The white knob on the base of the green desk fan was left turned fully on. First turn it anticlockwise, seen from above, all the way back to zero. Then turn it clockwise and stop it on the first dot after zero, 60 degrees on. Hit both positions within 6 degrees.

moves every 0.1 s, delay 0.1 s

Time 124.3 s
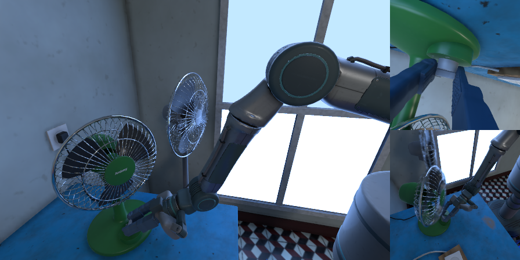C524 R445624345412545484517498402030e546513342

R504498501502483501500
R504498501501483501500
R504498501501484501500
R504498501501484501500
R504498501501483502500
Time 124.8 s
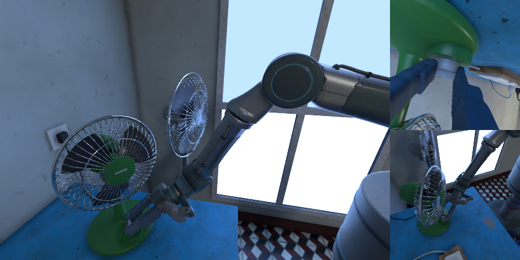C524 R446624345422546457548498412030e548518352

R505498501501483502500
R505498501501484502500
R505498501500486502500
R505499502500488502500
R504499501500490502500
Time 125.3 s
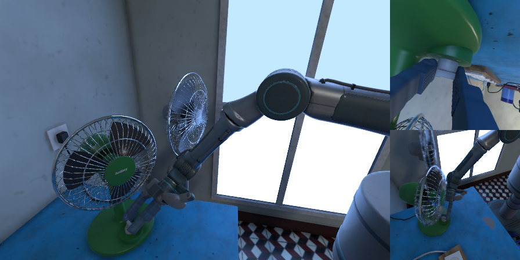C524 R448624345438546437571499430030e549527357

R504499501500493502500
R504499501500495501500
hold
hold
R502499501500498501500
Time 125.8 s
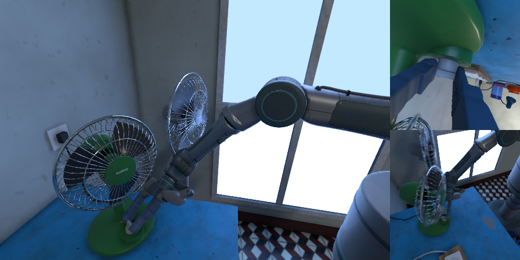C524 R448624345442546433575499434030e549530358

hold
R502499500500499501500
R502499500500502501500
R501499500500506501500
R500499499500509501500
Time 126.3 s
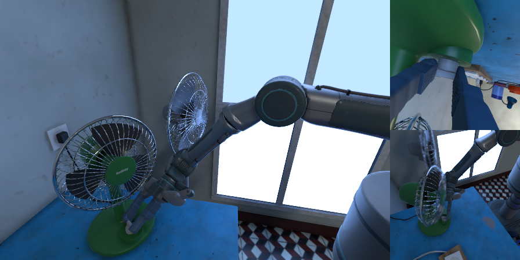C524 R448624345439545435573499431030e549529358

R500499499501512501500
R499499499501515501500
R499499499501516500500
R498499499501516500500
R498498499501516500500
